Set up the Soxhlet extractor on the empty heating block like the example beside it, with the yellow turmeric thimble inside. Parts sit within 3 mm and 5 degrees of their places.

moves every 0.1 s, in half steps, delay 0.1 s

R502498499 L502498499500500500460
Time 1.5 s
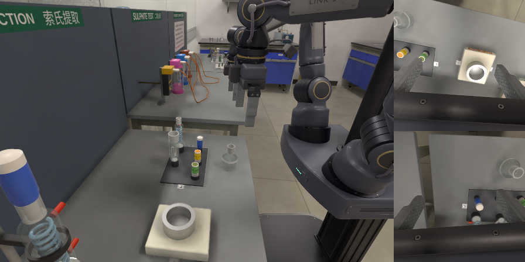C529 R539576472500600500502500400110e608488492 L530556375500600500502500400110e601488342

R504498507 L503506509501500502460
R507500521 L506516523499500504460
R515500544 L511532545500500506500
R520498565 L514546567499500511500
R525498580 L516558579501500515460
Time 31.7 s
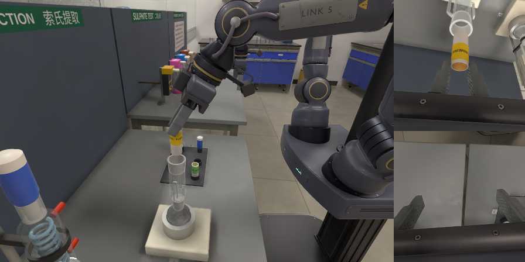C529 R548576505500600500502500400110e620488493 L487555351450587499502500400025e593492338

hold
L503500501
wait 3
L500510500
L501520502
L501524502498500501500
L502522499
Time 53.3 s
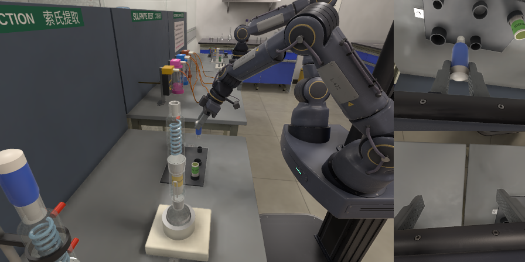C529 R548576505500600500502500400110e620488493 L500597440450586499502500400024e566507387

L490418419
L490418419
L491416417
L491420418
L490418415e533482428
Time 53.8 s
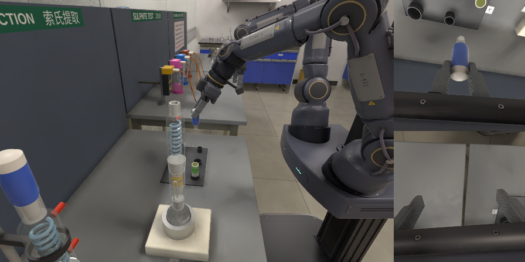C529 R548576505500600500502500400110e620488493 L497576419450586499502500400024e574497367

L490420415e533486434
L490422415
L490422415
L490422415
L489420411500500500500
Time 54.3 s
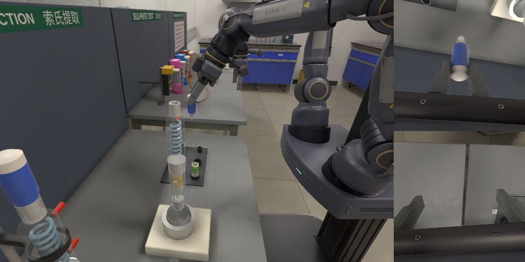C529 R548576505500600500502500400110e620488493 L494555397450586499502500400024e584493351

L489422413
L489424413
L489426411
L489428411
L489428406
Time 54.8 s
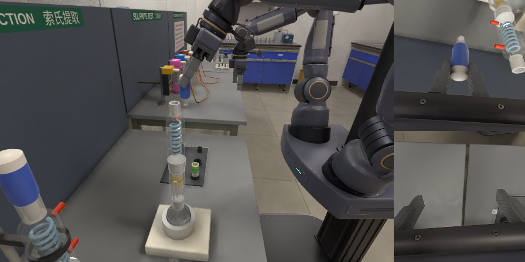C529 R548576505500600500502500400110e620488493 L491535374450587499502500400024e591491343

L489432406
L489442413
L491464431
L495488453
L498500475
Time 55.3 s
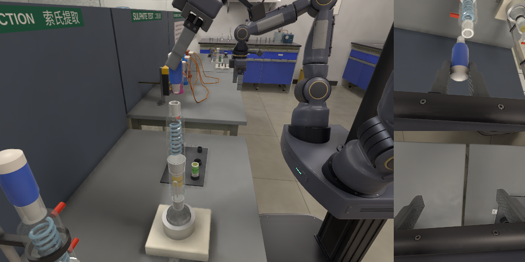C529 R548576505500600500502500400110e620488493 L488522353450587499502500400024e591492339

hold
hold
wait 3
L503500501
hold
hold
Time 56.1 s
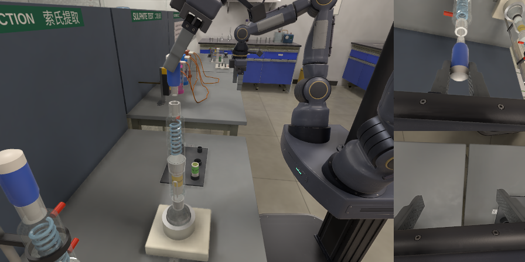C529 R548576505500600500502500400110e620488493 L487522351450587499502500400024e591493338

L504498501
hold
L502500499
L502508499
L502518499
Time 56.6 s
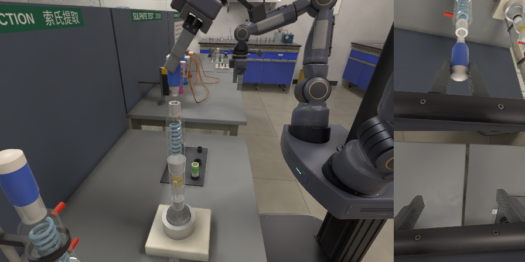C529 R548576505500600500502500400110e620488493 L487523352450587499502500400024e591492338

L502522499
L502518499
L504520499
L504524499
L504530499
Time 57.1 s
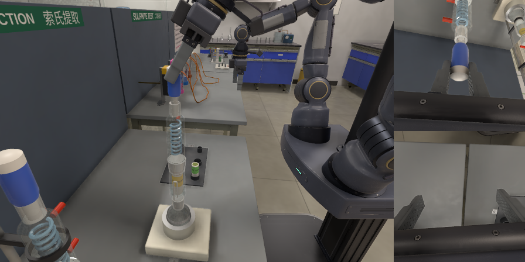C529 R548576505500600500502500400110e620488493 L487528351450586499502500400024e592492338

L502530499
L501526497
L501522497
L501524497
hold
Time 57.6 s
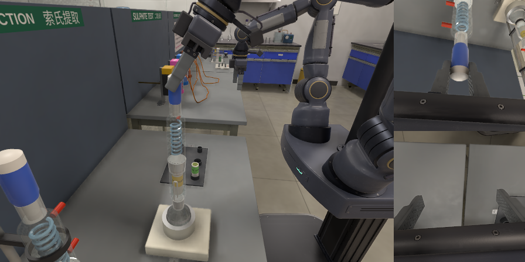C529 R548576505500600500502500400110e620488493 L488531351449586499502500400024e594492337

hold
hold
L499514498501500496528
L501504497
L500500500
hold
